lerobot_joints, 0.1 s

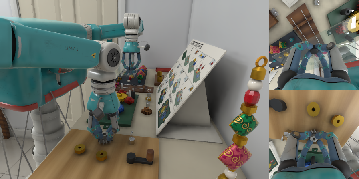R joints 87 66 -82 118 94 -79 -83, 412 -228 33, -1 0 -100, -89 46 1, 27, tips 0 -19 122, 12 0 120, 0 21 123, -14 0 120. L joints 84 66 -58 129 -78 97 18, 354 210 120, 0 1 -100, 43 -90 -1, 14, tips 0 13 121, 13 0 121, 0 -15 121, -15 0 121. Torso joints 328. Base. Camera 595 -604 314, -24 91 -34, 96 27 3
{"right_j1.pos": 87.4, "right_j2.pos": 65.9, "right_j3.pos": -81.6, "right_j4.pos": 118.3, "right_j5.pos": 93.6, "right_j6.pos": -79.0, "right_j7.pos": -82.8, "right_grip.pos": 21, "right_thumb_x.pos": 0.0, "right_thumb_y.pos": -19.4, "right_thumb_z.pos": 122.4, "right_index_x.pos": 12.4, "right_index_y.pos": 0.0, "right_index_z.pos": 119.6, "right_middle_x.pos": 0.0, "right_middle_y.pos": 21.0, "right_middle_z.pos": 123.5, "right_ring_x.pos": -13.7, "right_ring_y.pos": 0.0, "right_ring_z.pos": 119.9, "left_j1.pos": 83.8, "left_j2.pos": 65.6, "left_j3.pos": -58.2, "left_j4.pos": 128.9, "left_j5.pos": -77.8, "left_j6.pos": 96.5, "left_j7.pos": 17.8, "left_grip.pos": 11, "left_thumb_x.pos": 0.0, "left_thumb_y.pos": 12.9, "left_thumb_z.pos": 120.7, "left_index_x.pos": 12.9, "left_index_y.pos": 0.0, "left_index_z.pos": 120.8, "left_middle_x.pos": 0.0, "left_middle_y.pos": -14.7, "left_middle_z.pos": 121.1, "left_ring_x.pos": -14.9, "left_ring_y.pos": 0.0, "left_ring_z.pos": 120.9, "t1.pos": 328.5, "forward.pos": 0.0, "left.pos": 0.0, "turn_left.pos": 0.0}

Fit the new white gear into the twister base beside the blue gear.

{"right_j1.pos": 89.0, "right_j2.pos": 66.0, "right_j3.pos": -81.5, "right_j4.pos": 119.0, "right_j5.pos": 94.6, "right_j6.pos": -79.2, "right_j7.pos": -81.2, "right_grip.pos": 10, "right_thumb_x.pos": 0.0, "right_thumb_y.pos": 9.7, "right_thumb_z.pos": 102.4, "right_index_x.pos": -18.6, "right_index_y.pos": 0.0, "right_index_z.pos": 93.1, "right_middle_x.pos": 0.0, "right_middle_y.pos": -19.5, "right_middle_z.pos": 89.5, "right_ring_x.pos": 18.3, "right_ring_y.pos": 0.0, "right_ring_z.pos": 93.4, "left_j1.pos": 83.5, "left_j2.pos": 65.5, "left_j3.pos": -58.4, "left_j4.pos": 128.9, "left_j5.pos": -78.0, "left_j6.pos": 96.4, "left_j7.pos": 17.8, "left_grip.pos": 0, "left_thumb_x.pos": -1.0, "left_thumb_y.pos": -11.1, "left_thumb_z.pos": 103.7, "left_index_x.pos": -20.1, "left_index_y.pos": -2.0, "left_index_z.pos": 93.8, "left_middle_x.pos": -3.0, "left_middle_y.pos": 25.3, "left_middle_z.pos": 76.1, "left_ring_x.pos": 25.1, "left_ring_y.pos": -2.0, "left_ring_z.pos": 75.9, "t1.pos": 331.4, "forward.pos": 0.1, "left.pos": 0.0, "turn_left.pos": 0.0}
